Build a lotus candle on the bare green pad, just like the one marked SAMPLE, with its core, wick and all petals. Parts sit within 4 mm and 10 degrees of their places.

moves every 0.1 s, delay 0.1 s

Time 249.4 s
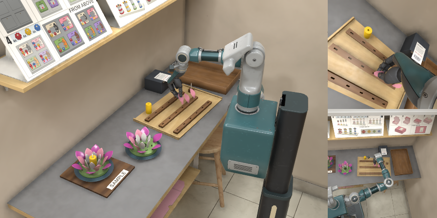C534 R519762667536589474426545550000t515541624i524554625m506552626r491540559l479539553e598701641

R497471487501492500500
R495479481501487499500r499501499l500501499
R493490476501483498500
R491496474500481498500
R491498472500481499500t501518493r500501499l500501499
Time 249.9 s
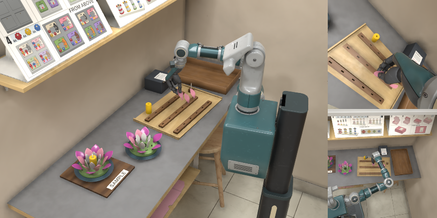C534 R517752660542589482419546537000t515541624i524554625m506552626r490541557l478541552e597700641

R492499472501480499500
R492500472501480499500
R492500473501480499500
R492500473501481499500
R492499472501481499500
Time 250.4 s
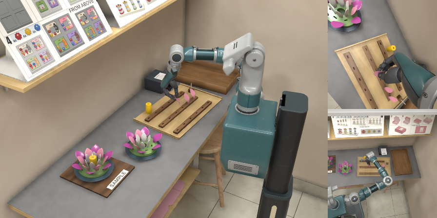C534 R512752647547588499412547507000t515541624i524554625m506552626r490542556l478542551e592698642

R492499472501481499500e488493501
R493499472501480499500e488493501
R493499472501480499500e488494501
R493500473501481499500e488496501
R492500473501481499500e487496501
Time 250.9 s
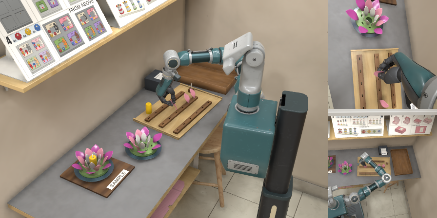C534 R508752634546587517416549477000t515541624i524554625m506552626r490542556l478542551e586695643

R493500472501481500500e486494500
R493499472501481500500
R493499473502480500500
R494500473502480500500
R494500473501481500500
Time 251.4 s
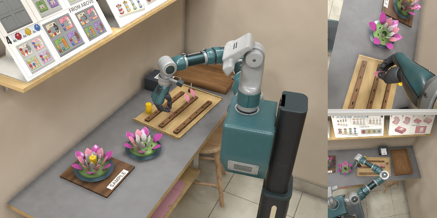C534 R503752622538586535429551451000t515541624i524554625m506552626r490542556l478542551e578692643

R494499473501481500500
R493499473501480500500
R494500472502480500500
R494500473502481500500
R494500473501481501500
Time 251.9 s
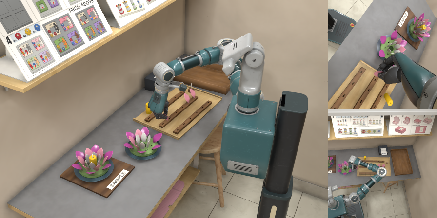C534 R499752609523585548451553431000t515541624i524554625m506552626r490542556l478542551e568690642

R494499474501481501500i498491496r500501500
R495499474501480501500e482492495
R494500474501480501500e481491494
R494500474501480501500e481494494
R494500474501481501500e481497494
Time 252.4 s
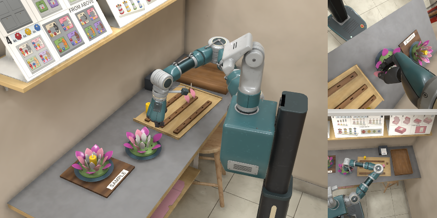C534 R495752596504584555477554419000t515541624i524553625m506552626r490543556l478542551e558686640

R495499474501481501500e480498493
R495499474501481501500
R494500474501480501500
R494501475501480501500
R494500475501480502500
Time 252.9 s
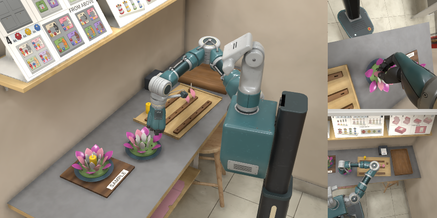C534 R491752583483582554505555417000t515541624i524553625m506552626r490543556l478542551e547685636

R494499475501481502500
R495502477501482502500
R495507480501484501500
R495517488500488501500
R494528499500493500500e495511500
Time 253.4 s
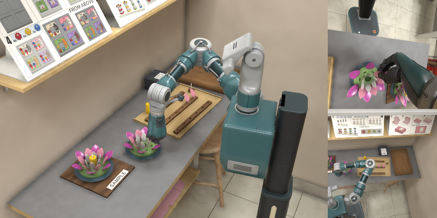C534 R487753571464581547530557424000t515541624i524553625m506552626r490543556l478542551e537685632

R495530506500497500500
R497522506
R499512504
R500505501
hold
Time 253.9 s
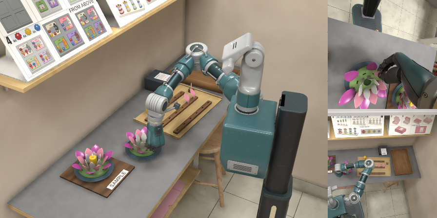C534 R484765573461581544535557426000t515541624i524553625m506552626r490543556l478542551e535690632

hold
R500499499
R500500499500501501500
R500501498500503502500
R501503498499504502500
R501503498
